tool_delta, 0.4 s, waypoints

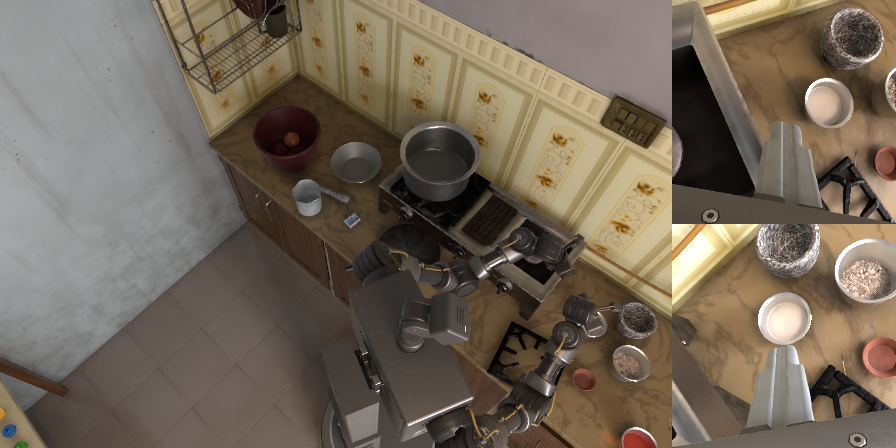R 724 1585 569, 53 82 21, 27 7 -96, 0. L 685 1583 733, 57 82 4, 17 -7 -98, 0. Base. Camera 2692, -5 86 51, 100 6 0

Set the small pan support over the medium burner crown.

R500499499500500500500 L500499499500500500501 B500500410
